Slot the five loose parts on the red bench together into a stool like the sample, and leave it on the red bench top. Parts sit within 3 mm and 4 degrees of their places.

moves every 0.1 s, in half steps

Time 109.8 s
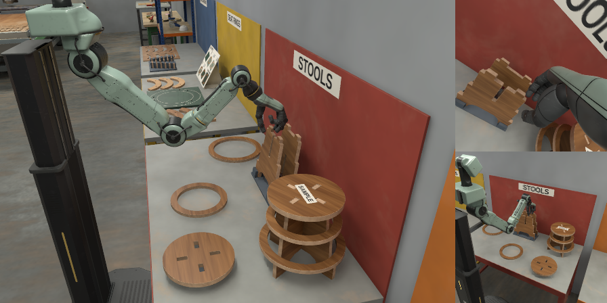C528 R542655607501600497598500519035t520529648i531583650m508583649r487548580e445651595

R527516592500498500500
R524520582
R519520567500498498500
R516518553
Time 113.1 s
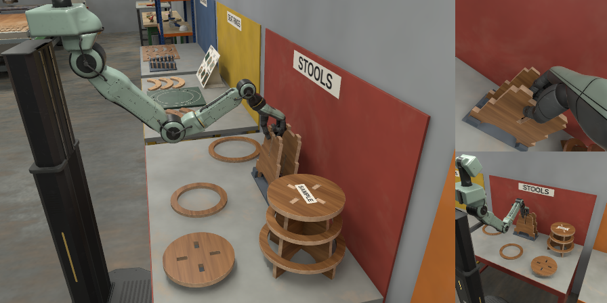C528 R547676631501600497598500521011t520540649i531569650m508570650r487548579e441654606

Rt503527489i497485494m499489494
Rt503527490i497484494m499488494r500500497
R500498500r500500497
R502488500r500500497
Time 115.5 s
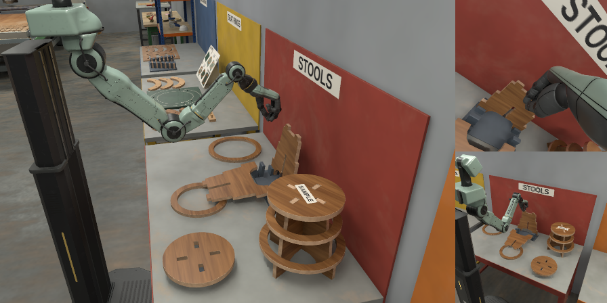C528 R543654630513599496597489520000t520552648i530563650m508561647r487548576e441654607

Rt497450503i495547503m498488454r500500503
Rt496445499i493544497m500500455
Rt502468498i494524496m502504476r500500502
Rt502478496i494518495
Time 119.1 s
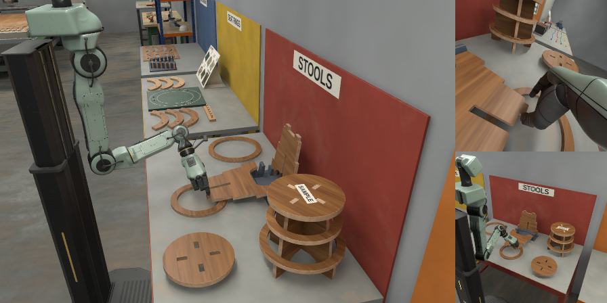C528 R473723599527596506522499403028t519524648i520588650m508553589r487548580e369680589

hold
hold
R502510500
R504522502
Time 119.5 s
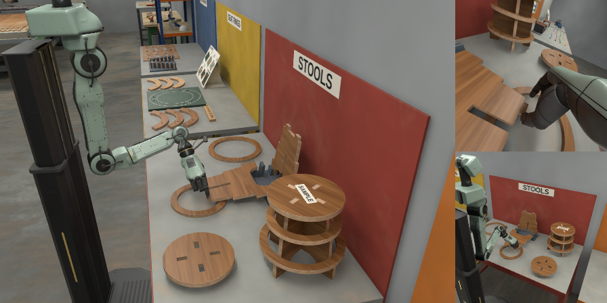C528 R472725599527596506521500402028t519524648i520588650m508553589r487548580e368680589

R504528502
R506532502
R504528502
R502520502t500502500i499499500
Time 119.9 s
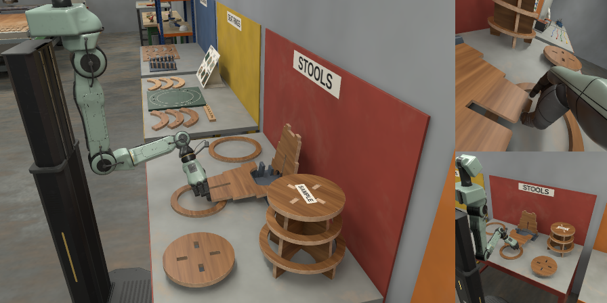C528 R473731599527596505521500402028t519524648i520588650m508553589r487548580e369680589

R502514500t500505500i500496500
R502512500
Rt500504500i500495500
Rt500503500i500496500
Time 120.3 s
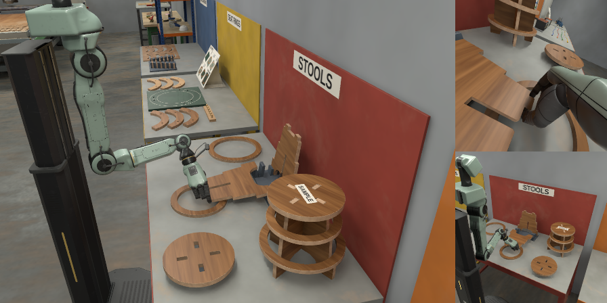C528 R474734599527596505521500402022t520528648i520585650m508552589r487548580e369680589

Rt500503500i500495500
R500500500t500503500i501495500
Rt500504500i500500499
Rt500499500i500498500
Rt500509498i501488498m500500498r500500499
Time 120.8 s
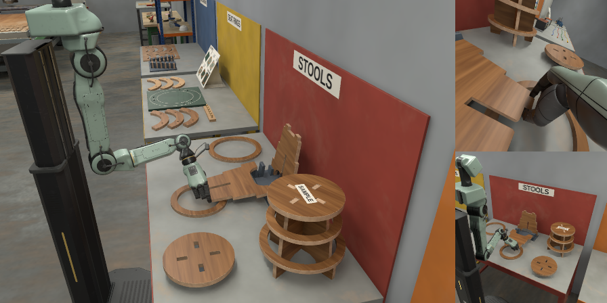C528 R474734599527596506521500402018t520531649i520583650m508552589r487548580e369680589

Rt501519494i503478494m500500496r500500496
Rt503527491i505471490
Ri505473491m500500496r500500496
Rt502527492i504473491m500500496r500500497
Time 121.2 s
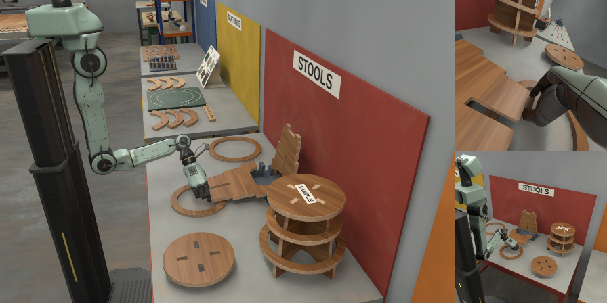C528 R474734599527596505521500402015t520533648i521580650m508553585r487548575e369680589

Rm500500496r500500497
Rm500500496r500501497
hold
R500498500t503527492m500500496r500501497
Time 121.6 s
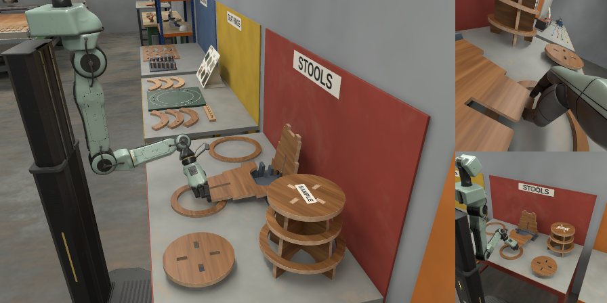C528 R474734599527596506521500402015t519533648i520580650m508553580r487549572e369680589

R496494498
R492490499m500501497r500501497
R488488497
R488488497
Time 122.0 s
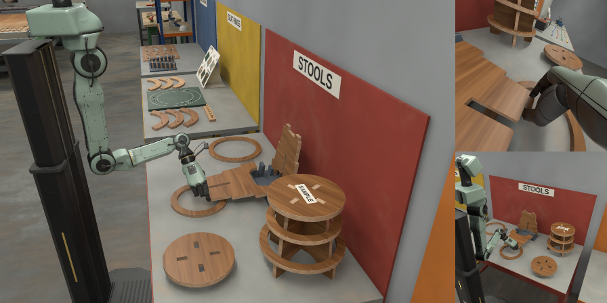C528 R472732599527596506521500402015t520533648i520580650m508553576r486550568e368680589

R488490497r500502499
R490492499502500500500
R494496498
R494498498500500498500
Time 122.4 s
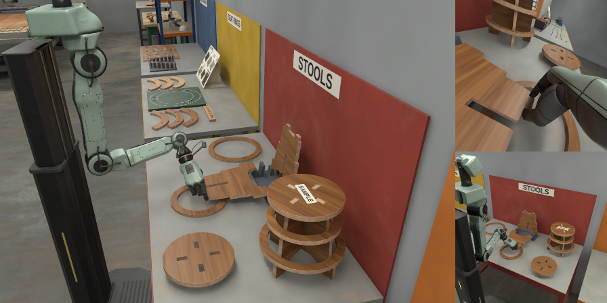C528 R470731599527596507521501402015t520532648i520580650m508554576r486552567e366680588

R494498498
R494498498
R494498498
R494498498500500498500
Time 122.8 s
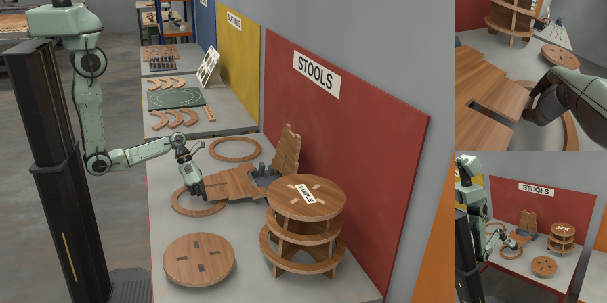C528 R469731598528596506521500402015t519533648i520580650m508554576r486552567e365680587

R494498498
R494498498
R494496498
R494492498500500498500
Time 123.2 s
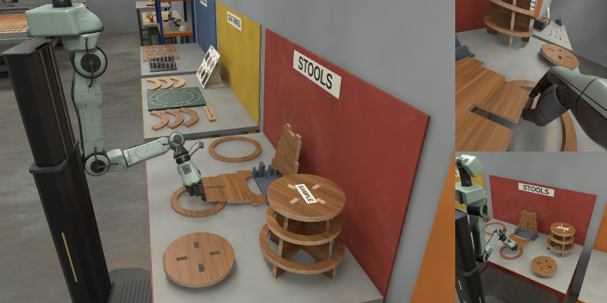C528 R468731598529596506521500402015t520533649i520580650m508554576r486552567e363679586

R496482498
R496474500500500498500
R496466500
R498462498500500498500
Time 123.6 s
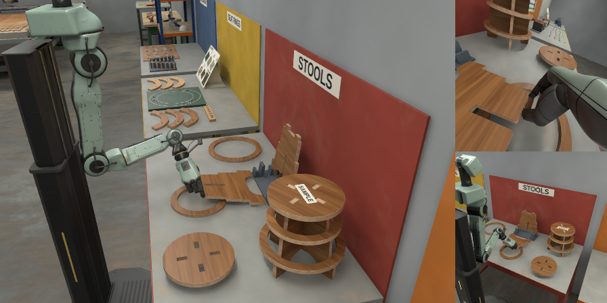C528 R467726598530595507521500402015t520533649i520580650m508554576r486552567e363679586

R498468498
R498478498500500498500
R498488500
hold
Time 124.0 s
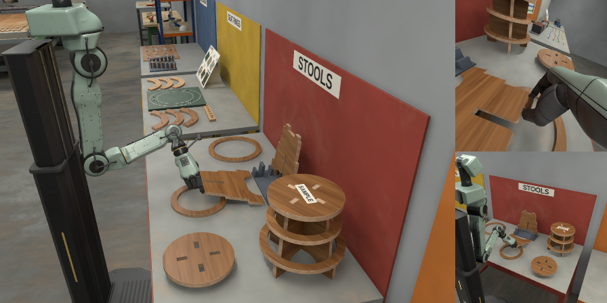C528 R467721598530595507520500402015t520533649i520580650m508554576r486552567e362679586

hold
R502486500500500498500
R502472500500500496500
R504456500500498496500
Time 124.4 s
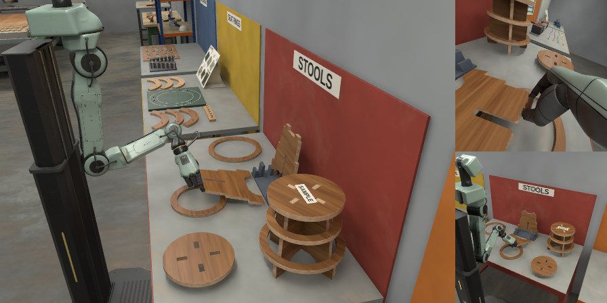C528 R467718598532595507520500402015t520533649i520580650m508554576r486552567e363679586

R508442501500498496500
R520434505502500494500
R533432508
R541434509502498496500
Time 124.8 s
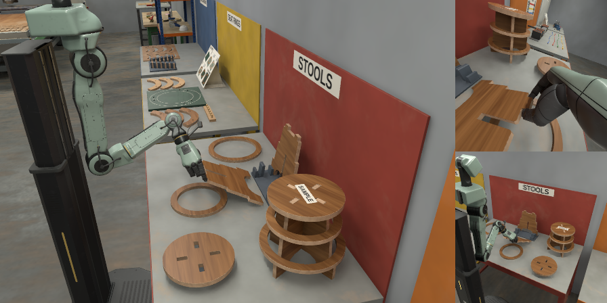C528 R472704599534594507520500402015t520533649i520580650m508554576r486552567e368680589

R545436511502498494500
R547440513
R549444513500500496500
R555446512500500494500
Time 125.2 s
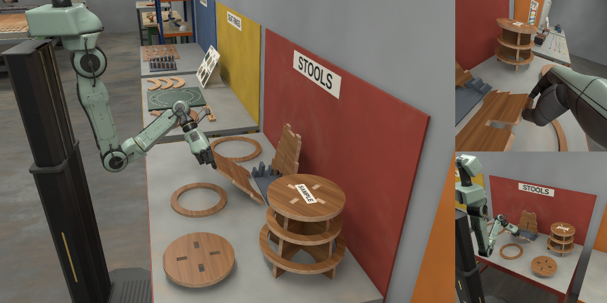C528 R482691601537593508521500402015t520533649i520580650m508554576r486552567e382680595

R559450514
R561454514502500496500
R561458514502500494500
R565464515502498494500
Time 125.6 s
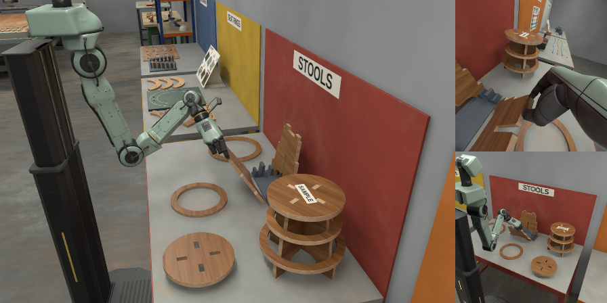C528 R496681604539592508521500402015t520533649i520580650m508554576r486552567e397677601

R567468517
R569474517502500496500
R569478517502500494500
R569484517500500494500
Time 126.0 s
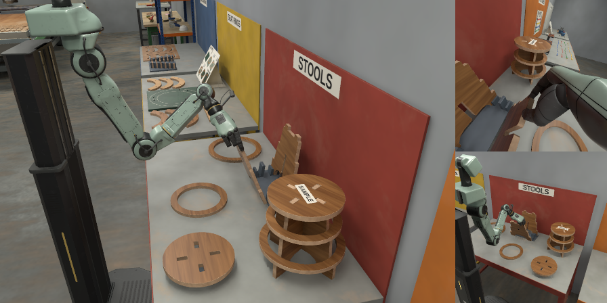C528 R511675607542590509521500402015t520533649i520580650m508554576r486552567e411672606

R571490515500500494500
R563496514502500496500
R553502510
R539504507500500496500
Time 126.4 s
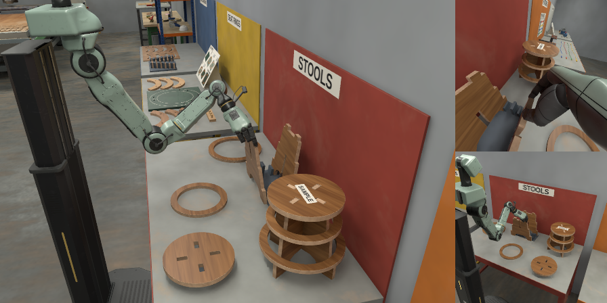C528 R524672610544589510521500402015t520533648i520580650m508554576r486552567e421667609

R526506504
R512506501
hold
R500508498
hold
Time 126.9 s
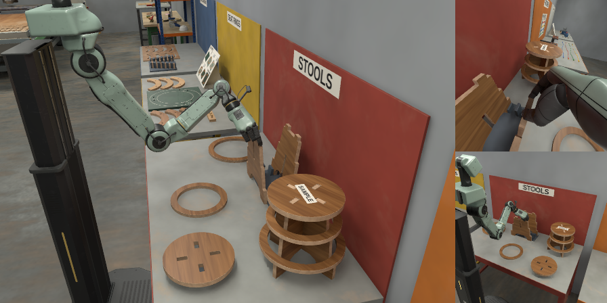C528 R529672611545589510521500402015t520533649i520580650m508554576r486552567e423666609

hold
R504508500
R510508501
R512508501
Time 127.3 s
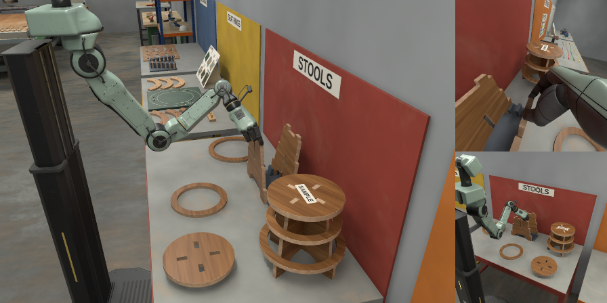C528 R530672612545589510521500402015t520533649i520580650m508554576r486552567e424665610

R512508501
hold
hold
hold
R500512498
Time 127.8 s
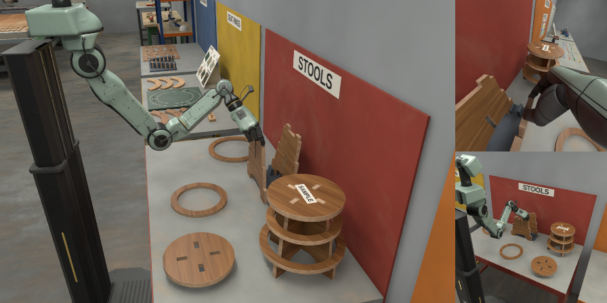C528 R532672612545589510521500402015t520533649i520580650m508554576r486552567e425664610

R502514498
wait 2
Rt501520494i503479494
R500512496t500507499i501493499
Rt500499500i500501500
hold
R500512498i500501500
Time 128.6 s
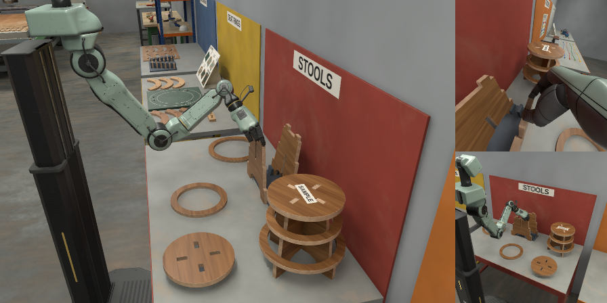C528 R532672612545589510521500402018t521531649i520581650m508554576r486552567e425665610

Rt499500500i499501500
Rt499498500i499504500
Rt499493500i499508500m500499504r500498503
Rt498492500i499510500m500499508r500497507
Rt497491500i499509500m500498509r500497508
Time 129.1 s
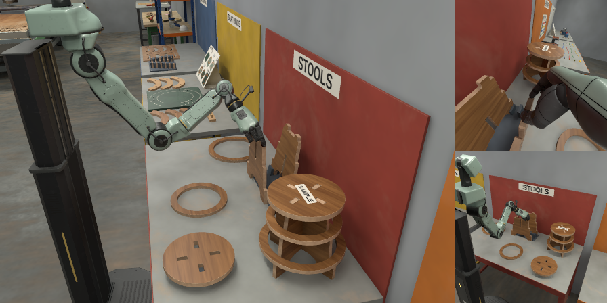C528 R532672611546588510521500402025t521527648i519589650m508552582r487549572e425665610

R498512500500500502500i499507500m500500507r500499507
Rt497493500i500499500m500500505r500500505
R498508502i500496500
R498498502t496493501m500500502r500500502
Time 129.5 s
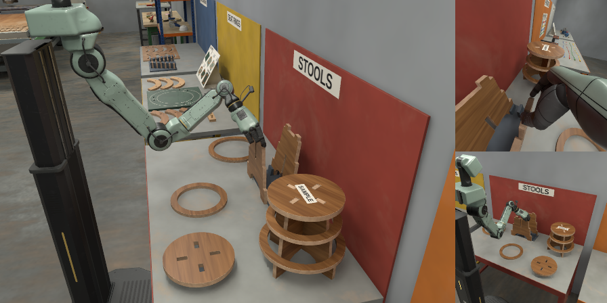C528 R532672611545589510521501402029t520523648i519590650m508552588r487549579e425664610

R498484502t496494501i500498500
R498468500t498499501
R498458498t501504500
R498456500t502505500m500501501
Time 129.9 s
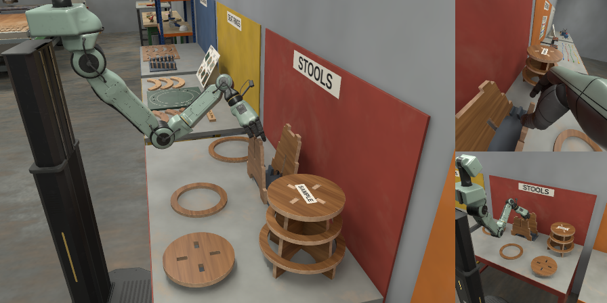C528 R532664611545589510521500402030t518521649i519589650m508552589r487549579e428663611

R500460500
R500470500
R500478500
R500490500
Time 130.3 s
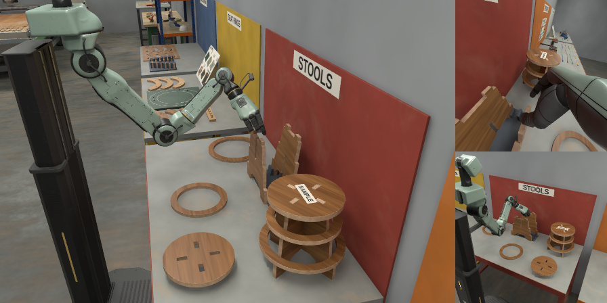C528 R532658612545589510521500402028t519523649i519589650m508553590r487549579e431661612

hold
hold
R500500500i501500500
Rt500494501i501507502m499501507
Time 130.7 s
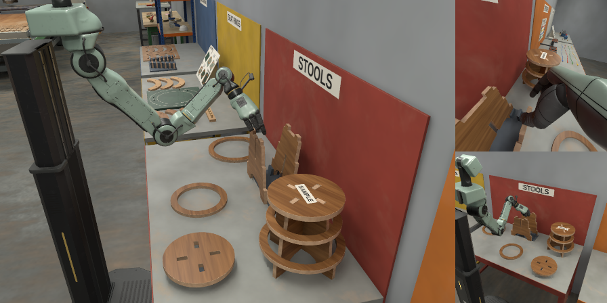C528 R532658612545589510521500402028t519523649i520589650m508553590r487549579e431660612

Rt500481502i503520502m498512535
Rt500471500i507529500m497543555
Rt501471498i507526498m498569548
Ri507516497m502560523
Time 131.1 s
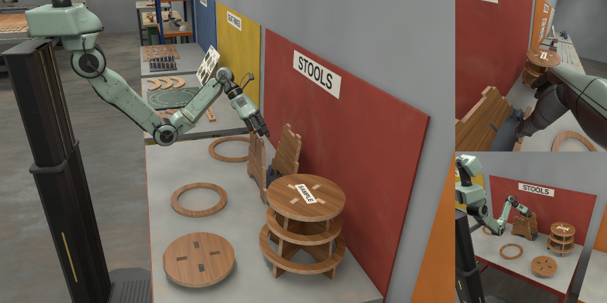C528 R532658612545589510521500402102t519493649i527621650m505606650r487549579e431660612

Rt500491498i505507498m503529503
Rm502510499
Rt500499500m501504500
hold
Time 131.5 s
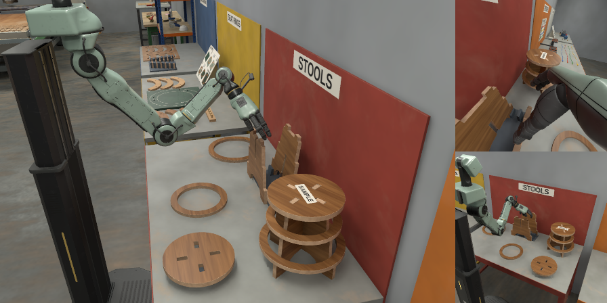C528 R532658612545589510521500402115t519487647i531625649m508625650r487549579e431660612

Rt500507501i500494501m500495500
R500500502498494500500t500510501i500490501m500490500
R498500506494488502500t500511501i500488501m500488500
R499500508492482503500t500510500i500490500m500489500
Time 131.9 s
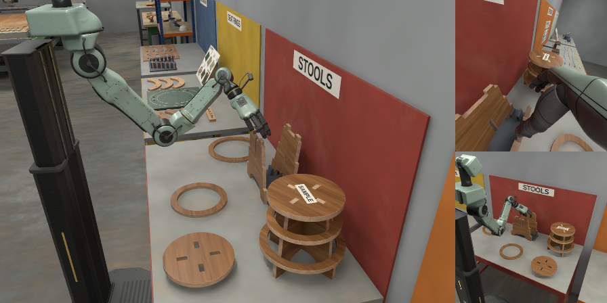C528 R532658612543590510527497404097t519498649i531613650m508615650r487549579e430661612

R499498512490474503500t500510500i500490500m500489500
R497498514490470503500t500510500i500490500m500489500
R497500516488468503500t500510500i500489500m500489500
R497502514488466503500t500511500i500489500m500489500
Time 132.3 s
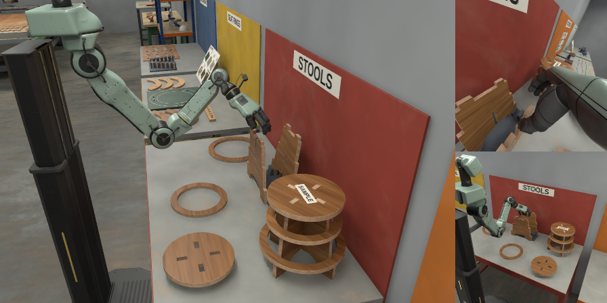C528 R531658616538592511549490414070t519511649i531600650m508600650r487549579e428663611

R497502514488466503500t500510500i500489500m500489500
R497500516488468503500t500509500i500489500m500489500
R497502516488468503500t500509500i500489500m500489500
R497502514488466503500t500509500i500495500m500495500
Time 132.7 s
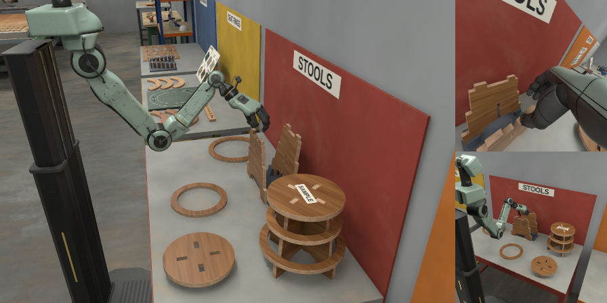C528 R531659619532594512570484430045t519523649i531586650m508586650r487549579e425665609

R497504514488466503500t500508500i500495500m500495500
R497504514488468503500t500503499i500496499m500497499
R495504516488468503500t500499500i500499500m500499500
R495506516488466503500t500502500i500499500m500499500
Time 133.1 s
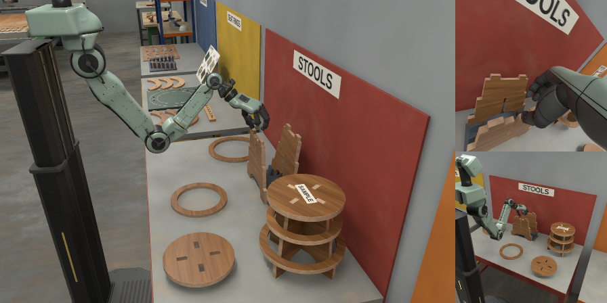C528 R529660623527596510586481452038t519527649i531583650m508584649r487549579e423666608

R495506516488466503500t501508499i500497500m500497500r500500499
R495506514488468503500t500501500i500499500m500500501r500500501
R497506514488468503500t499500500i500501500m500500501
R497506516490466503500t499498500m500501500
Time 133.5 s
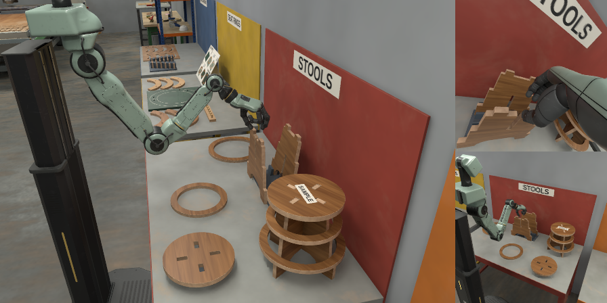C528 R529661626522597507595480478034t519530648i531582650m508583650r487549580e422667606

R497504516490466505500
R495504516488468505500
R497506516488470503500
R499506516490472503500
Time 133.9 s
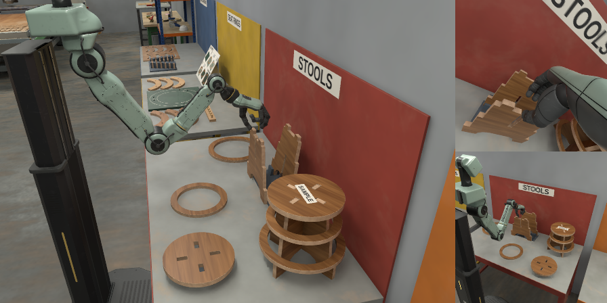C528 R528663630518598503598482504034t519530648i531583650m508583650r487549580e423666605

R499506514492476503500
R499506512494480502500
R501506510494484502500
R503504508496490500500
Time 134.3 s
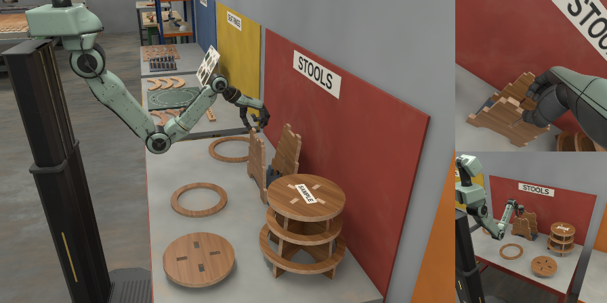C528 R528664632516599500597484519034t519530648i531583650m508583650r487549580e425666605

R500504506498494500500
hold
R500500500
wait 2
R500510500500498500500
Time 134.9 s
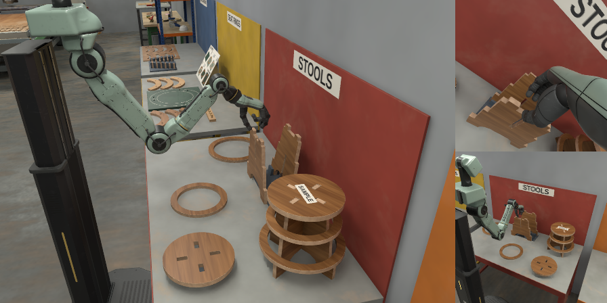C528 R528664633516599500597484521034t519530648i531583650m508583650r487549580e425666605

R500520500
R500526500
R500528500
R500530500
